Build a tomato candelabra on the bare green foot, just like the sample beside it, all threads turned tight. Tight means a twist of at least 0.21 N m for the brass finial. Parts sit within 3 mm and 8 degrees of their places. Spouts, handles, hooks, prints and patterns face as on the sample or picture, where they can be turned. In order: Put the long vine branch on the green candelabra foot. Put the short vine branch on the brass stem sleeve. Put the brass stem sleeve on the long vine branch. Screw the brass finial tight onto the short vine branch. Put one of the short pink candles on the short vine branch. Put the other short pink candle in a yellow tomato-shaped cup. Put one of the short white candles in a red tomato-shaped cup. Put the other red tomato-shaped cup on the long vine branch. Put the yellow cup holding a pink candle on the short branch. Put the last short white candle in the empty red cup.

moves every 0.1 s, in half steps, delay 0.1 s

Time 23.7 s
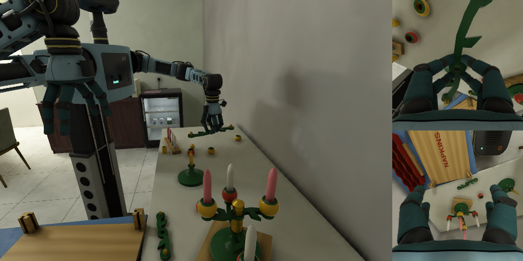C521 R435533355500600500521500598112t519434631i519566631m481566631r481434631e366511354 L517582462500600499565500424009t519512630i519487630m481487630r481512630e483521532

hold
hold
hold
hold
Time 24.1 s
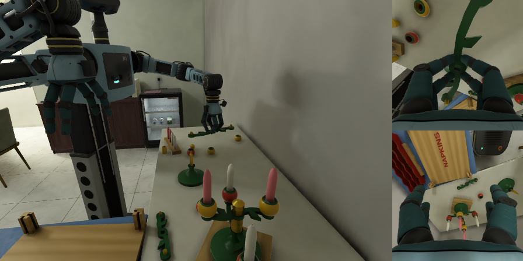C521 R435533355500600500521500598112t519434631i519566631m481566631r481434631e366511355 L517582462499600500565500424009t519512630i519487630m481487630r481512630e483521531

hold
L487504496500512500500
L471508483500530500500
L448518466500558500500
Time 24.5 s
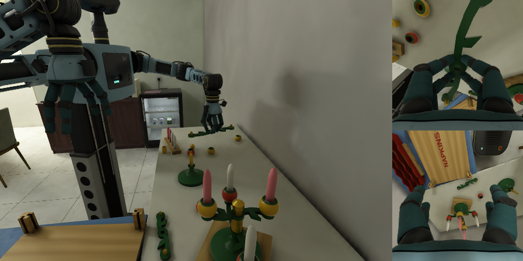C521 R435533355500600500521500598112t519434631i519566631m481566631r481434631e366511355 L517582462499600499564500423009t519512630i519487630m481487630r481512630e483521531

L432524456500582498500
L416532447500602498500
L410534444500612500500
L414536447500616500500
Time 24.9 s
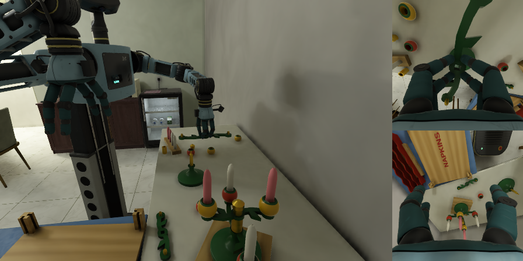C521 R435533355500600500521500598112t519434631i519566631m481566631r481434631e366511355 L507586455500600500526500404009t519512630i519487630m481487630r481512630e482522528

L428534455500616500500
L446530468498606498500
L462524480498592500500
L478516489498566500500
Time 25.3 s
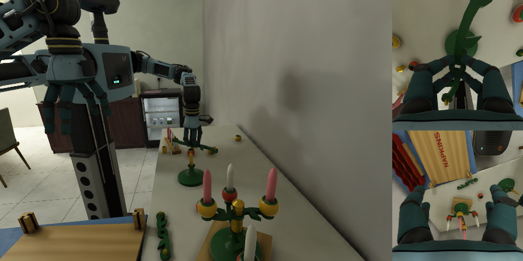C521 R435533355500600500521500598112t519434631i519566631m481566631r481434631e366511354 L494593446500600500460500409009t519512630i519487630m481487630r481512630e481524521

L489510498500540500500
L496504501500520500500
hold
hold
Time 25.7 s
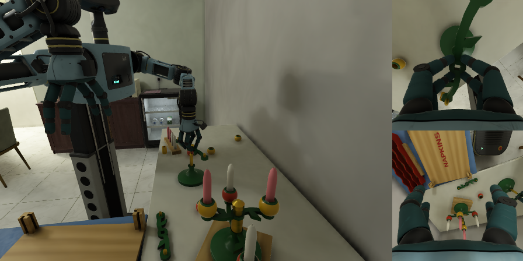C521 R435533355500600500521500598112t519434631i519566631m481566631r481434631e366511354 L491595445500600500433500426009t519512630i519487630m481487630r481512630e480525519

hold
L500500502
L500502502
L500512502
L500522502
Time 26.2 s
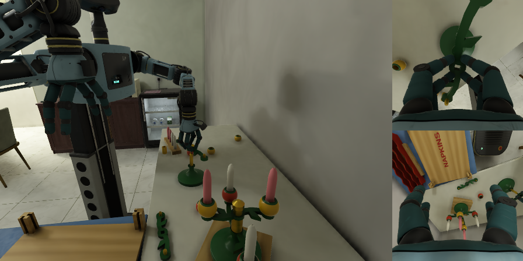C521 R435533355500600500521500598112t519434631i519566631m481566631r481434631e366511354 L491595445500600500432500426009t519512630i519487630m481487630r481512630e480525519

L498532502
L498538502
L498546502
L498556502
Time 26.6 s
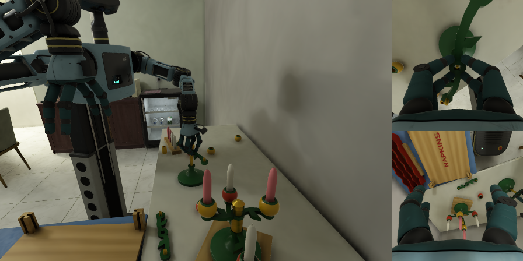C521 R435533355500600500521500598112t519434631i519566631m481566631r481434631e366511354 L491600444500600500433500426009t519512630i519487630m481487630r481512630e479527518

L498562502
L496562503
L498550502
L496534503
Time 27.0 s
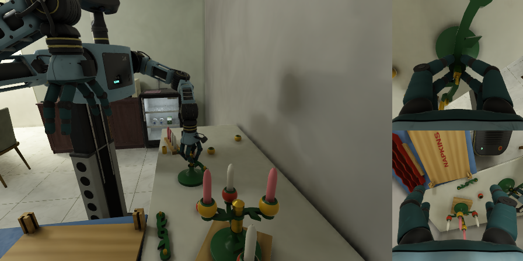C521 R435533355500600500521500598112t519434631i519566631m481566631r481434631e366511354 L492611444500600500433500426009t519512630i519487630m481487630r481512630e477532516

L498516502
hold
hold
hold
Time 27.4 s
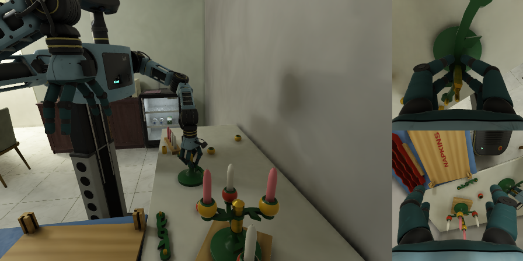C521 R435533355500600500521500598112t519434631i519566631m481566631r481434631e366511354 L492615444500600500433500426009t519512630i519487630m481487630r481512630e476534515

R498500502
R500504500500504500500
R501512496502510500500
R504524489504518499500e502516502
R508538485504526497500e500526502
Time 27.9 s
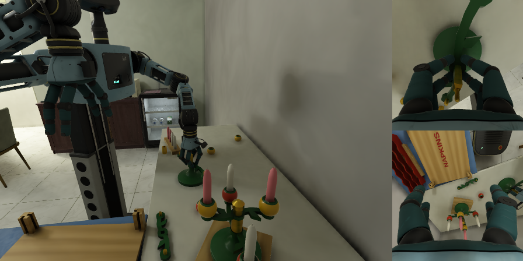C521 R435534355500600501523499597112t519434631i519566631m481566631r481434631e366511355 L492615444500600500433500426009t519512630i519487630m481487630r481512630e476534515

R511552482506532497500e505536503
R515566481506538499500e507538503
R522576484508542499500e511544504
R529590489508544501500e517552505
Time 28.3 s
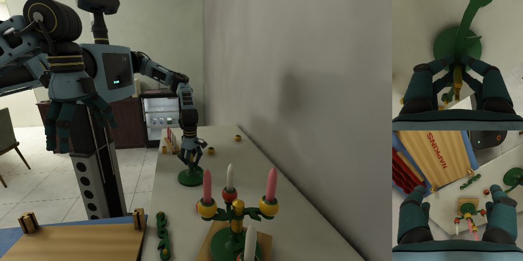C521 R437543351501600504540496592112t519434631i519566631m481566631r481434631e366517355 L492615444500600500433500426009t519512630i519487630m481487630r481512630e476534515

R536600496508544501500e523556506
R543606505506542501500e532558507
R549610516505540503500e538560508
R555610527503536504500e546560509
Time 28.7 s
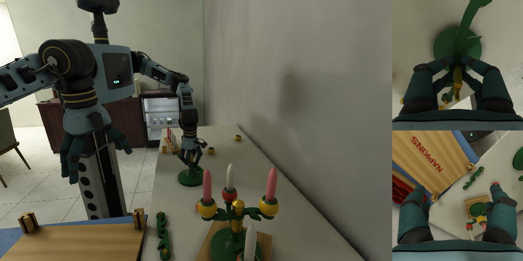C521 R443559350501600509562492578112t519434631i519566631m481566631r481434631e369525356 L492615444500600500433500426009t519512630i519487630m481487630r481512630e476534515

R561606539501530504500e552558510
R564598546496526503500e557552511
R565588550494520501500e559544511
R563576552492516501500e559536511
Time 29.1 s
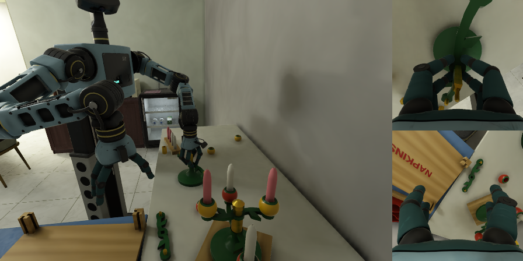C521 R453578355500599510577494564112t519434631i519566631m481566631r481434631e378535357 L492615444500600500433500426009t519512630i519487630m481487630r481512630e476534515

R559564551490512500500e556528509
R552552546490508500500e552520508
R543542538489506498500e544514507
R533530531491504497500e533508505
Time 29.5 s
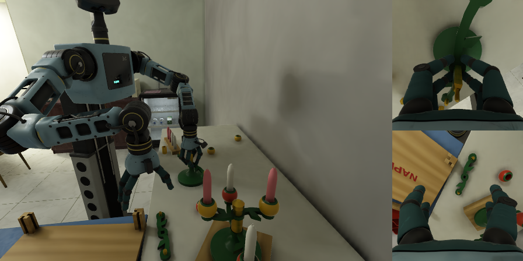C521 R464591363499600505582498558112t519434631i519566631m481566631r481434631e388540359 L492615444500600500433500426009t519512630i519487630m481487630r481512630e476534515

R522518523493502497500e525504504 Li501511496m501510497r501490496
R512508514e514502502
hold
hold
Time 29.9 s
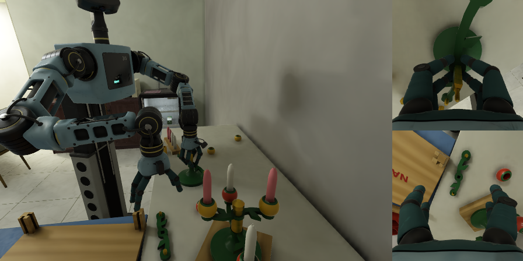C521 R469595367499600500583500556112t519434631i519566631m481566631r481434631e393541360 L492615444500600500433500426009t519512630i519487630m481487630r481512630e476534515

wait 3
R496498503
hold
hold
Lt499494498i501511496m501510496r501490496
Li501511496m501510496r501490496
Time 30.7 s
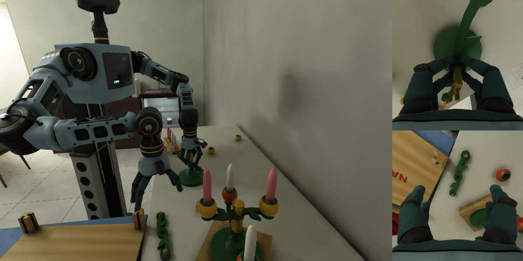C521 R469595367500600500583500556112t519434631i519566631m481566631r481434631e393541359 L492615444500600500433500426009t519512630i519487630m481487630r481512630e476534515

Li501511496m501510496r501490496
Rt500503500i500497500m500497500r500503500 L496500503t500495498i501509496m501508496r501492496
R496506503t500512500i500488500m500488500r500512500 L496498503t500498500i500504499m500503499r500496499
R496520503t500512500 L496496503t500501500i500499500m500499500r500501500
R496550503t500511500i500489500m500489500r500511500 Lt500503500i500497500m500497500r500503500
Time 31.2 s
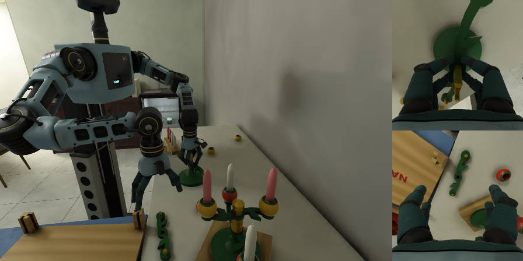C521 R469595367500600500583500556107t519439632i519562632m481562632r481438632e393541359 L492615444500600500433500426009t519513630i519487630m481487630r481512630e476534515

R498578502t500511499i500490499m500490499r500510499 L498494502t500505500i500495500m500496500r500505500
R498600502t500511500i500489500m500489500r500511500 L498486502t500510500i500490500m500490500r500510500
R498610502498500498500t500511500i500489500m500489500r500511500 L499474504500504498500t500509500i500489500m500490500
R498600502t500512500i500488500m500488500r500512500 L490460516500522500500t500506501i500493501m500494501r500507501
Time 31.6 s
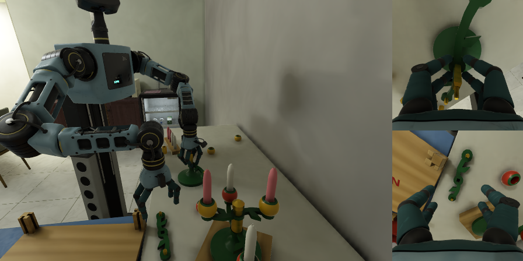C521 R469607367499600501583500556078t519454631i519548631m481548631r481452631e393545362 L491614444500600500433500426021t519519630i519482631m481482630r481518630e476533515

R496584503t500506500i500489500m500489500r500511500 L479450534500546500500i500498501r500503501
R496556503t500505500i500496500m500496500r500504500 L461456561500566500500
R496532503t500503500i500495500m500495500r500505500 L445468586500576500500i500501500
R499514504i500496499m500496499r500504499 L434484604500576500500
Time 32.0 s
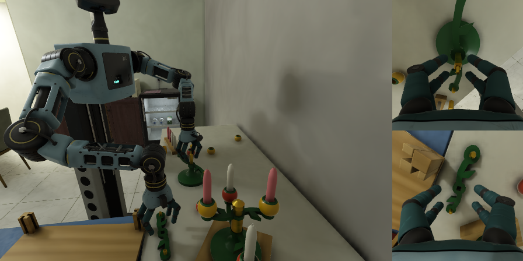C521 R469623367500600500583500556056t519464631i519536631m481536631r481464631e394550366 L489607449501600499418500442033t519525631i519475631m481476631r481524631e479529522

Ri500498500m500498500r500502500 L431494609500576502500
Rt500504499i500495499m500495499r500505499 L431502609502578502500
Rt500501500i500499500m500499500r500501500 L434506604502580502500
L436506602502582502500
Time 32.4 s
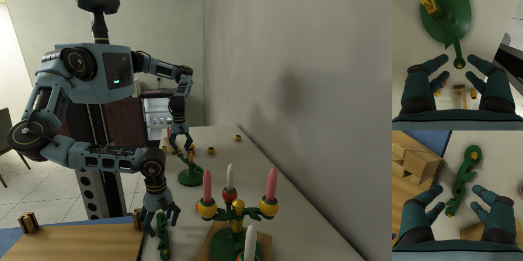C521 R469625367500600500583500556050t519467631i519533631m481533631r481467631e394551367 L478605466501600498401501484033t519525631i519476631m481476631r481524631e481525539

L437506599502584502500
Rt500499500 L435506600502586502500
Ri500501500m500501500r500499500 L434508602502586502500
L432510604502584500500
